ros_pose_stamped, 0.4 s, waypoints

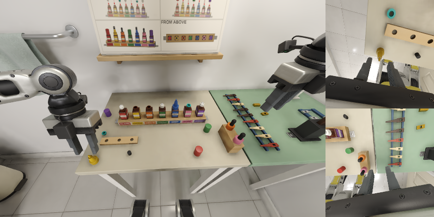R 348 -319 172, 1 0 -100, 21 -98 0, 30. L 267 230 69, -34 -2 -94, 5 -100 0, 39. Base. Head 0 45. Camera 121 0 389, 71 0 -71, 0 -100 0
right_pose: {position: {x: 0.3485, y: -0.3187, z: 0.1718}, orientation: {x: -0.994, y: -0.108, z: -0.003, w: 0.002}}
right_gripper: {position: 0.0295}
left_pose: {position: {x: 0.2671, y: 0.2298, z: 0.0691}, orientation: {x: 0.985, y: 0.023, z: -0.172, w: 0.004}}
left_gripper: {position: 0.0389}
base: {forward: 0.0000, left: 0.0000, turn_left: 0.000}
head: {pan: -0.003, tilt: 0.785}

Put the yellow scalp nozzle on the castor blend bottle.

right_pose: {position: {x: 0.3485, y: -0.3187, z: 0.1717}, orientation: {x: -0.994, y: -0.108, z: -0.003, w: 0.002}}
left_pose: {position: {x: 0.2554, y: 0.2307, z: 0.0161}, orientation: {x: 0.984, y: 0.022, z: -0.175, w: 0.003}}
base: {forward: 0.0001, left: 0.0001, turn_left: 0.000}
